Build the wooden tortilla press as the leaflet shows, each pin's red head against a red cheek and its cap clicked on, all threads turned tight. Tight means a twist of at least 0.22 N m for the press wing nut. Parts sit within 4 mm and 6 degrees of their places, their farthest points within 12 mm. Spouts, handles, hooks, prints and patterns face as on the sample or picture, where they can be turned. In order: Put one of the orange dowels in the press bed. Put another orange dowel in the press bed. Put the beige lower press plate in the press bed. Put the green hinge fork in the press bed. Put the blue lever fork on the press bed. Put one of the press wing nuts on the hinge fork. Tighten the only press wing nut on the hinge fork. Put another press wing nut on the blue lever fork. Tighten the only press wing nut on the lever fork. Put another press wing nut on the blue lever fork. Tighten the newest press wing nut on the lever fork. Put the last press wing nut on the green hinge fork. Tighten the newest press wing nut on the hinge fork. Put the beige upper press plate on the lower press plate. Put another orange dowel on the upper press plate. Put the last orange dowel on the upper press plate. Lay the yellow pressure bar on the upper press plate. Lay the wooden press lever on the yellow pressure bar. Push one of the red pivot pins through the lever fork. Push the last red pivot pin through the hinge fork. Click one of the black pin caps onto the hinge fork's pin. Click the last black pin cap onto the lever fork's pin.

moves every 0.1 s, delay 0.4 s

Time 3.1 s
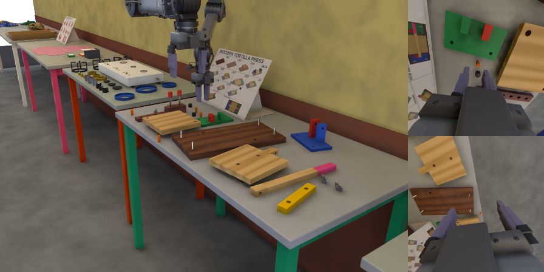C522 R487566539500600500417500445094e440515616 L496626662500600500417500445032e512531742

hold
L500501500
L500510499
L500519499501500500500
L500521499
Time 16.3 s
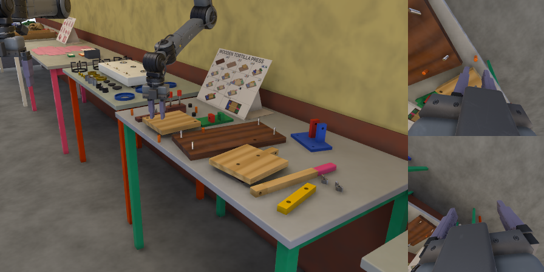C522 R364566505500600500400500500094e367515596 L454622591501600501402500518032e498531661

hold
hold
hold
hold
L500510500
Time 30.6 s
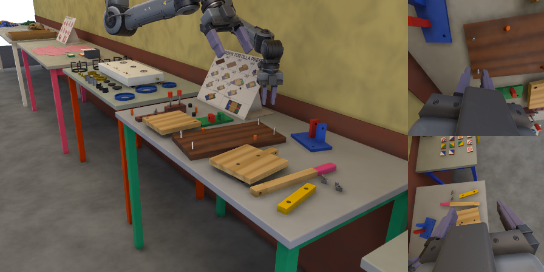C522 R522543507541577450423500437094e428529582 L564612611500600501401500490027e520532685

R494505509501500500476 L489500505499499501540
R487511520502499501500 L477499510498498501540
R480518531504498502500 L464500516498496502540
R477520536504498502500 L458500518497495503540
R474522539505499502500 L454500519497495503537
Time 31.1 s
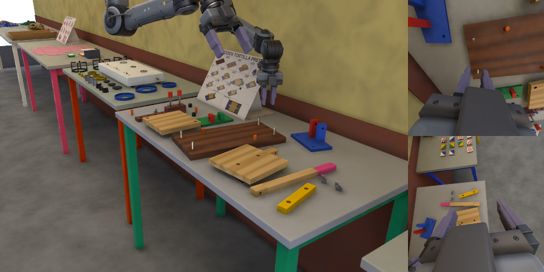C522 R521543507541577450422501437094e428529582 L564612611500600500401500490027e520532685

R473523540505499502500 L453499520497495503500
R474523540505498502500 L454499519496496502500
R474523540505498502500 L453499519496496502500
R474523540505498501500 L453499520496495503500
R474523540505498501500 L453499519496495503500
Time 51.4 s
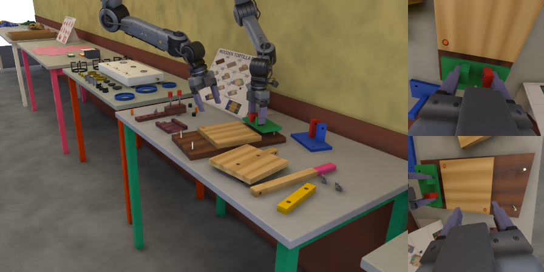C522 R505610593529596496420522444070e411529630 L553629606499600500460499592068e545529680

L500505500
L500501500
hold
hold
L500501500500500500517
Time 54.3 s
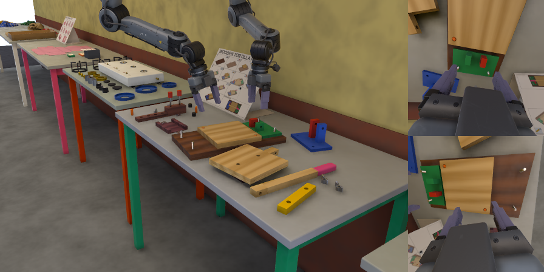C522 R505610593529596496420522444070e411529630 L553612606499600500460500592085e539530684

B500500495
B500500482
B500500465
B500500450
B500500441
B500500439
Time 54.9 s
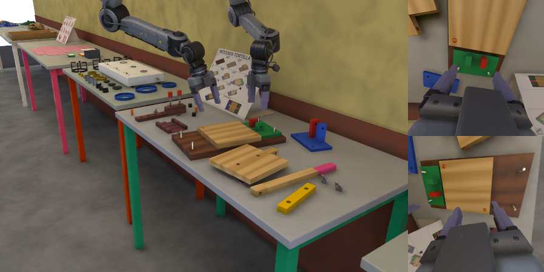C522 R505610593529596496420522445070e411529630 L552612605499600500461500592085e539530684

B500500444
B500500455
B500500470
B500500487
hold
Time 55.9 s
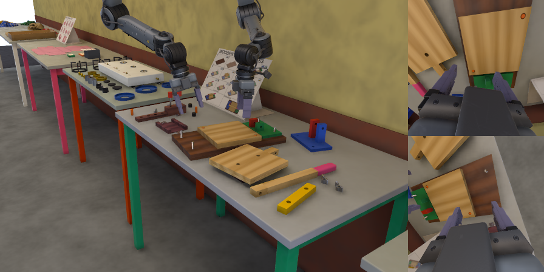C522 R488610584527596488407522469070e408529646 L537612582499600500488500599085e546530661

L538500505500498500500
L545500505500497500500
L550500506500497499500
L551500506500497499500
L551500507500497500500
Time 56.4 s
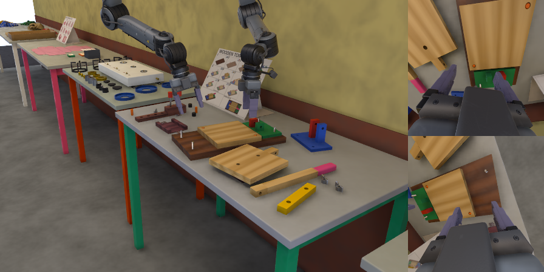C522 R488610584527596488408522469070e408529646 L544612583499600500487500599088e548530661

L551500507500497500500e518493497
L551500506500497499500e518492495
L550500506500497499500e520490494
L552500506500497500500e522489492
L551500506500497500500e521489490
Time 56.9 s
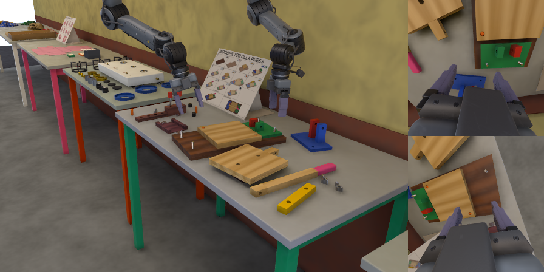C522 R488610584527596488408522469070e408529646 L572612586499600500481500598088e558526661

L549501506500497499500
L544504506500498499500
L529511504
L514516502500499500500
L503512501
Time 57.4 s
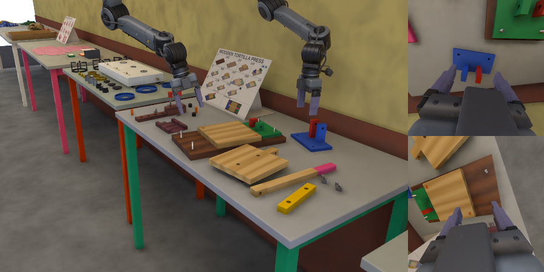C522 R488610584527596488408522469070e408529646 L601612590500600500475500597088e569521657

L501503500500500499500
L500500500
hold
L499502500
L500509500
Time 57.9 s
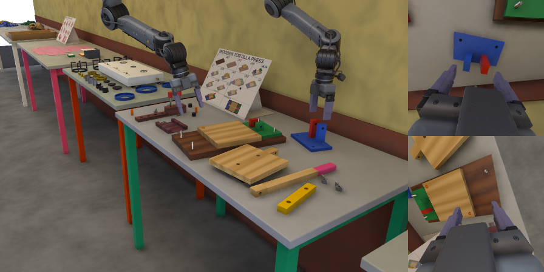C522 R488610584527596488408522469070e408529646 L612618591500600500473500596088e575517651

L500516500
L499520500
L499520501
L500518501
L501515500
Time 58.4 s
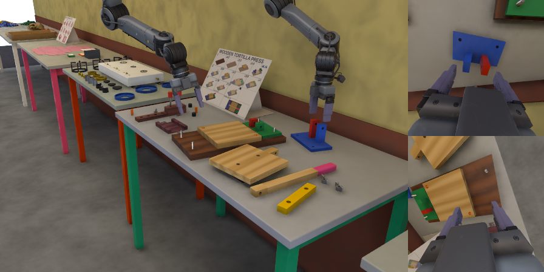C522 R488610584527596488408522469070e408529646 L612620591500600500473500596088e575517650

L500509499
hold
hold
L501500501500500501460
L500500500500500501460
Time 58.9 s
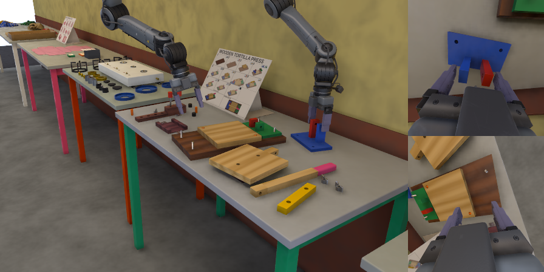C522 R488610584527596488408522469070e408529646 L612630591500600500473500596088e574517643

L500499499500500500460
hold
L500500501500500500460
L500500501500500500460
L500500500500500500490
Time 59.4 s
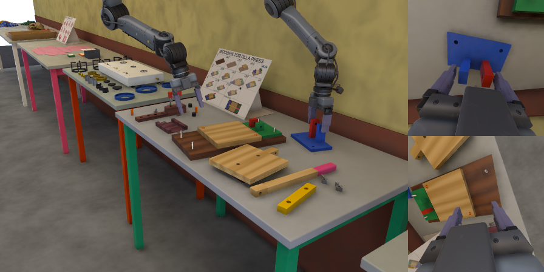C522 R488610584527596488408522469070e408529646 L612630591500600500473500596086e574516641

L500500500500500500490
L500500500500500500490
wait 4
L500488500
L500474499
L501462500
L501453499e503500524
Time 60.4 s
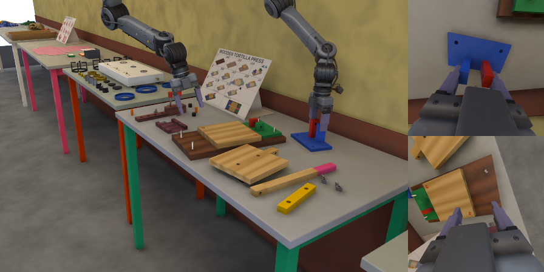C522 R488610584527596488408522469070e408529646 L612630592500600500473500596068e574517642

L501449499500500500500e501500518
L501452500
L501462500
L501473500
L500486500
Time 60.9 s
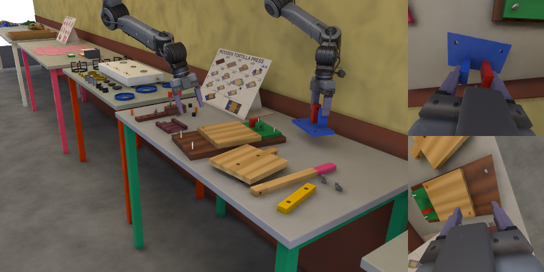C522 R488610584527596488408522469070e408529646 L612612591500600500473500596068e575517653

hold
hold
hold
hold
B495496500
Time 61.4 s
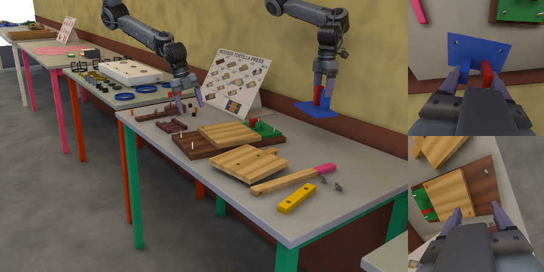C522 R488610584527596488408522469070e408529646 L612596591500600500473500596068e576516656

B485488500
B474479499
B466472499
L499500500 B460466499
B455463499
B453462499
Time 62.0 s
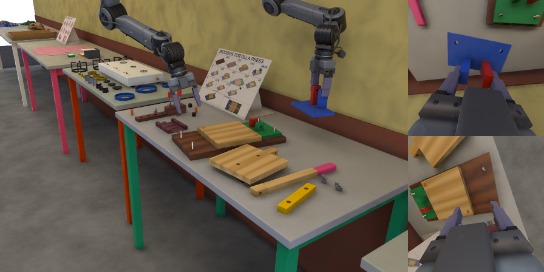C522 R484610586527596488408522469070e405529648 L608596594500600500473500596068e573516658

B454463499
B458465499
B464469499
B471476499
B480484499
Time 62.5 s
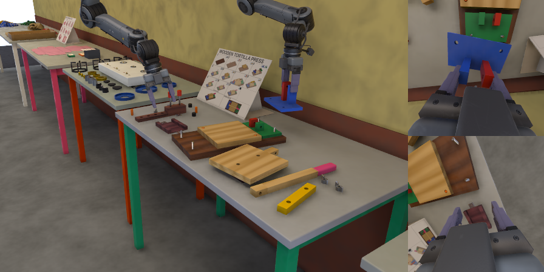C522 R457610604527596488407522469070e381529665 L581597611500600500474500596068e549516674

B490492500
hold
hold
hold
hold
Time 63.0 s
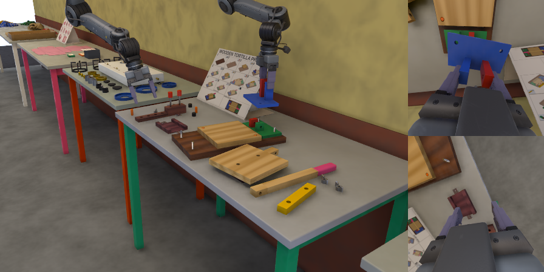C522 R439610616527596488407522470070e361529679 L563597623500600500474500597068e529516687

hold
hold
L490499493500499500500
L478499486
L466500479500498500500
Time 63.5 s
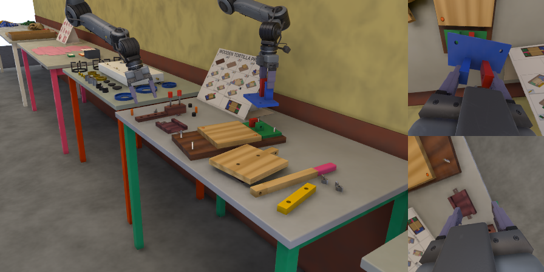C522 R439610616527596488407522470070e360529679 L564596622500600500474500597068e529516687

L459500475500497500500
L456500473500497500500
L456500473500498501500e476512481
L456499472500498501500
L455499472500497500500
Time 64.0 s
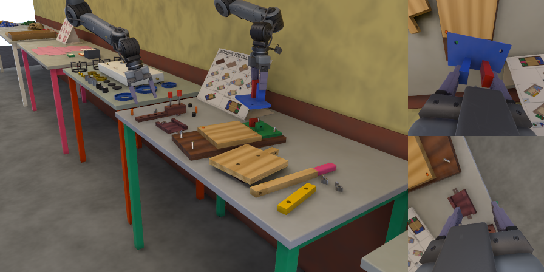C522 R439610616527596488407522470070e360529679 L552596616501600500471500596068e525518685

L455499472500497500500
L455500473500497500500e471508482
L455500472499497500500e464509484
L454501473500498501500e468507486
L457505474500498501500e481501487
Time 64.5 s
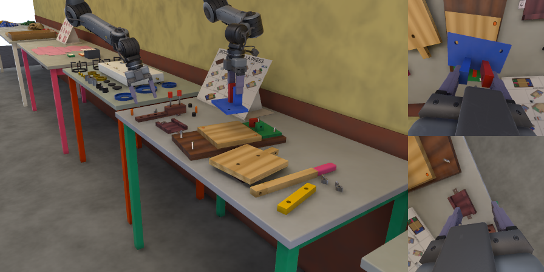C522 R439610616527596488407522470070e360529679 L527596600501600500466500594068e512524674

L460511475500498500500
L469522481499498500500
L480532488
L492531495500499500500
L498524498
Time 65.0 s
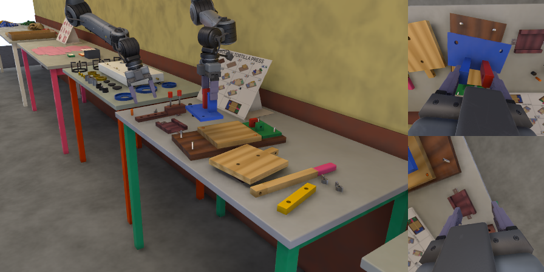C522 R439610616527596488407522470070e360529679 L502598585500600501462499592068e497527665

L501514499
L501504500
hold
hold
hold
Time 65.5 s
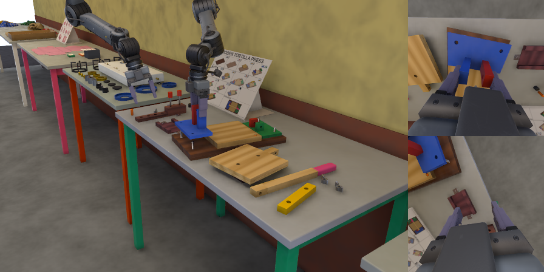C522 R439610616527596488407522470070e360529679 L494613580500600501460499592068e500524659

hold
L501499500
hold
L501500500
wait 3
L499503499499500500500
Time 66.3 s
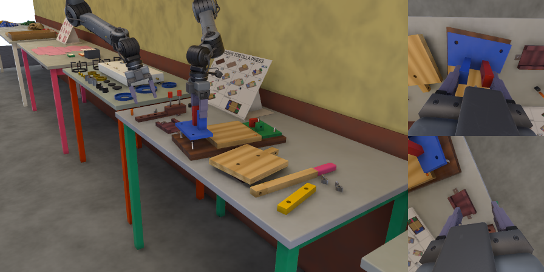C522 R439610616527596488407522470070e360529679 L495613580500600500460500592068e500524658

L499506498
L499506498
L500505499
L500504500
L500504501
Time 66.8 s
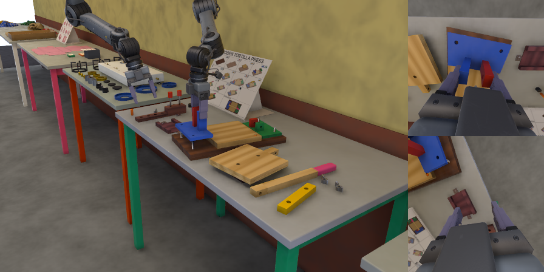C522 R439610616527596488407522470070e360529679 L495614580500600500460500592068e500524658

L500504500
L500503500
L500502500
hold
hold
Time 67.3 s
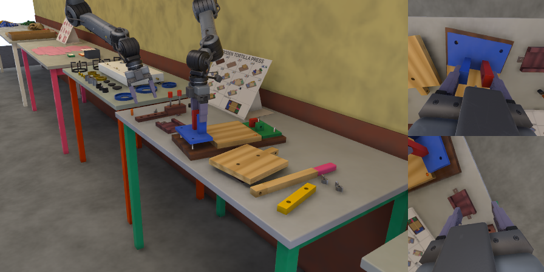C522 R439610616527596488407522470070e360529679 L495617580500600500460500592068e500523657

L500499499
hold
L500503500
L500507500
L500509500
L500509500
L500509500
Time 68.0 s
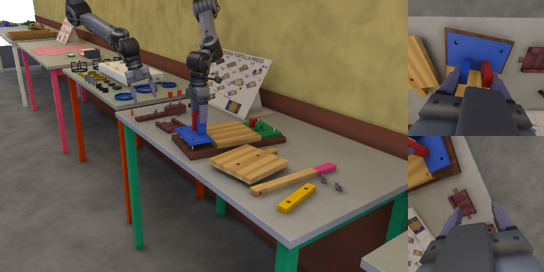C522 R439610616527596488407522470070e360529679 L495618580500600500460500592068e500523656

L501508500
L501505500
hold
hold
L500500500500500499517
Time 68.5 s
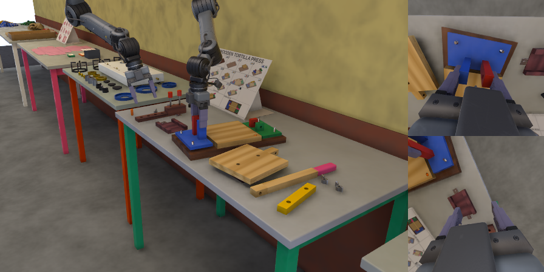C522 R439610616527596488407522470070e360529679 L495623580500600500460500592068e499522654

hold
hold
L501500500499500500500
hold
L500500500
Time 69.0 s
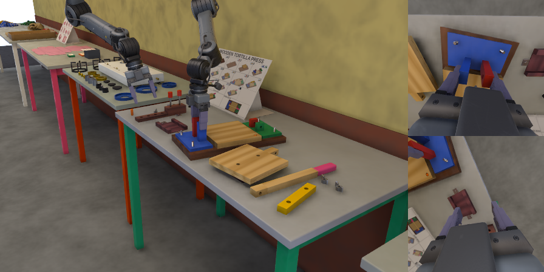C522 R439610616527596488407522470070e360529679 L495624580500600500460500592068e499522653

L499499500
L499490500
L499479501500499500460
L497473505500498500460
L493474513500497500460
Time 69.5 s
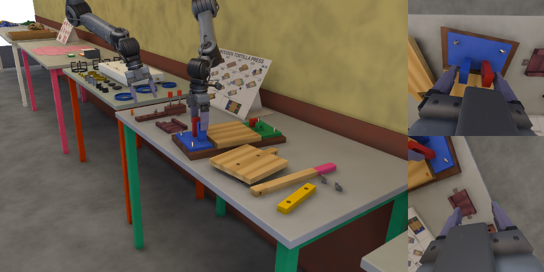C522 R439610616527596488407522470070e360529679 L495624580500600499460501592085e499522654

L486484527501493500500
L479495540501489500462
L475501546500487500500
L475501546500487500500
L475500545501487501500
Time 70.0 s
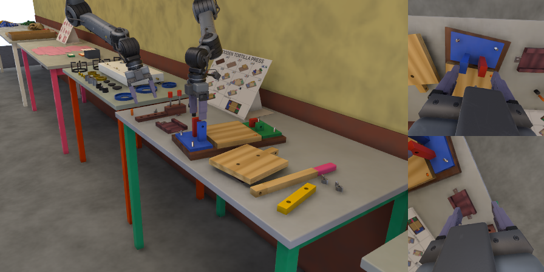C522 R439610616527596488407522470070e360529679 L493613582501600499457501590070e500525662

L475501545501487501500
L475501545500487500500
L476501545500488500500
L476500544500488500500
L475500544500487500500
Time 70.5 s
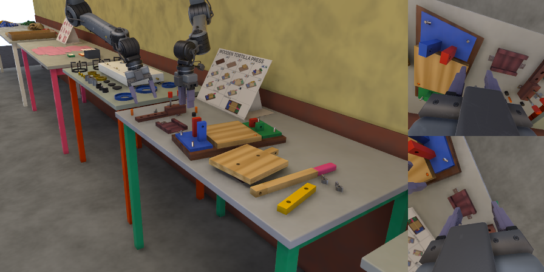C522 R439610616527596488407522470070e360529679 L480612606500600500437500578045e493531687

L475501545500487500500
L476501545500488500500
L476500544500488500500
L476500544500488500500
L476500544500488501500
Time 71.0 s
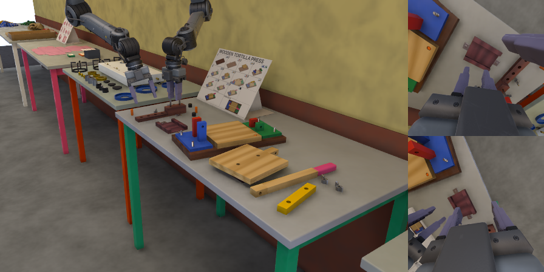C522 R439610616527596488407522470070e360529679 L466612631500600500420500560032e495528709

L476501544500487501500
L475503544500487500500
L477506543500488500500
L480515538500490500500
L484525531501492500500
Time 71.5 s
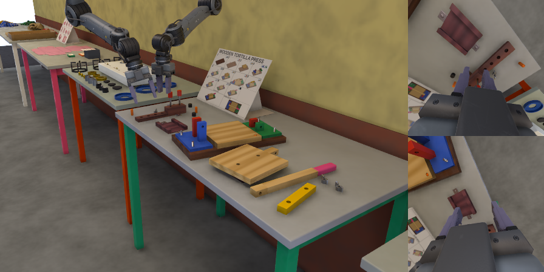C522 R439610616527596488407522470070e360529679 L453612656500600500408500539032e507521719

L488533519500494500500
L493537511500497500500
L497532504
L499523501
L500512500
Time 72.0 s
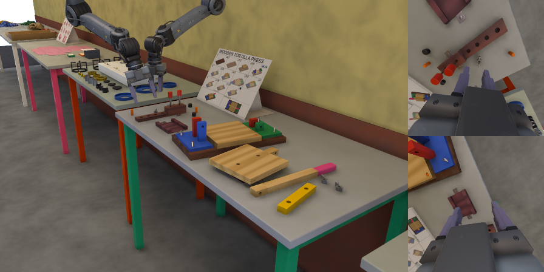C522 R439610616527596488407522470070e360529679 L441619678500600500402500519032e508521719

L501504500
hold
hold
L499507500500495500500
L499514499500491500500
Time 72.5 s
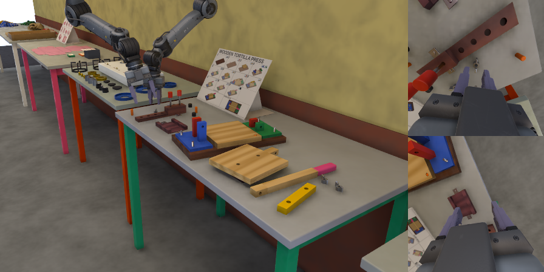C522 R439610616527596488407522470070e360529679 L439634681500600500401500516032e500524718

L499518499500491501500
L500519500500494500500
L500517501500497500500
L500513500
L501507500
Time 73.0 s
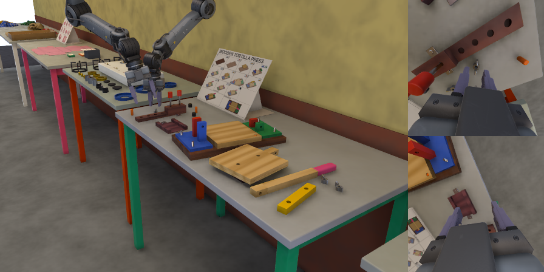C522 R439610616527596488407522470070e360529679 L439637681500600500400500509032e497525718

hold
hold
L500500500500500500469
hold
hold
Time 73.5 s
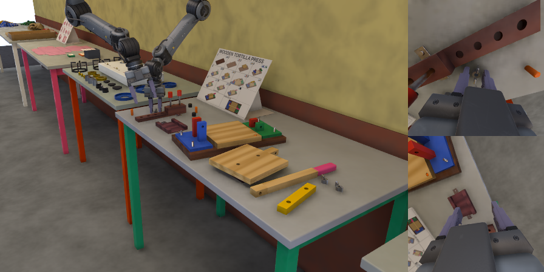C522 R439610616527596488407522470070e360529679 L439645681500600500400500503032e492526717

hold
hold
hold
hold
hold
L500488500
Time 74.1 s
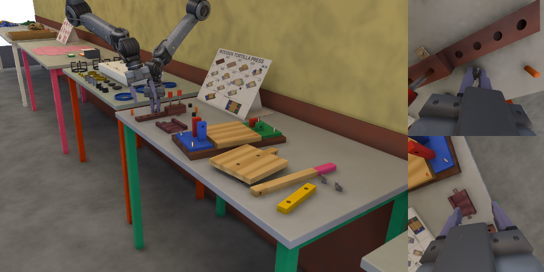C522 R439610616527596488407522470070e360529679 L439645681500600500400500503017e492526717

L500474500
L501462500e522491510
L501454500e526490508
L503450498500499500500
L508451496500498500500
L522462490500494499500
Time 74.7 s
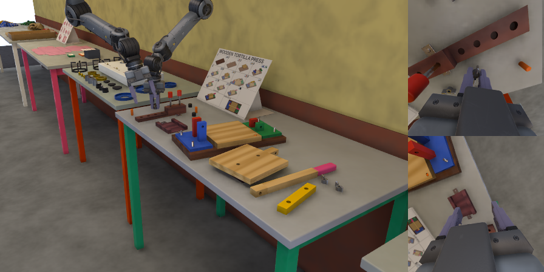C522 R439610616527596488407522470070e360529679 L439637681500600500400500503017e495525719

L535475484500491499500
L543488479500489500500
L546497478500488500500
L547500478500487500500
L548500477500487500500
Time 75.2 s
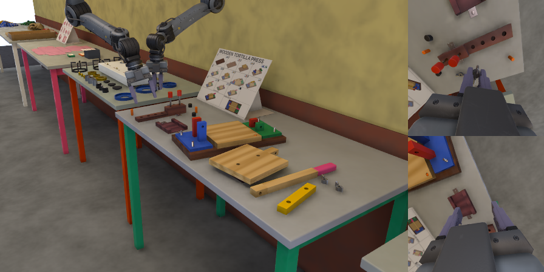C522 R439610616527596488407522470070e360529679 L446613677500600500400500497017e509518724

L549500477500487499500e474502511
L549500477500487499500e472508503
L549500477500488499500e469513496
L548500478500488500500e469516487
L548500477500487500500
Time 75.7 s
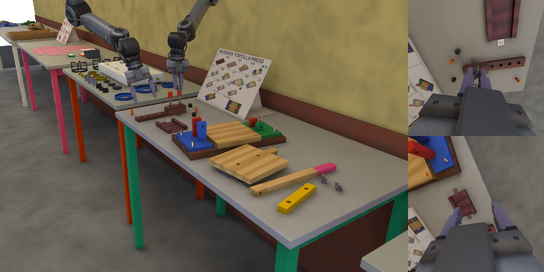C522 R439610616527596488407522470070e360529679 L472611665499600500404499473017e504512737

L548500477500487499500
L547500478500488499500
L547499478500488500500
L547499478500487500500
L547500477500487499500
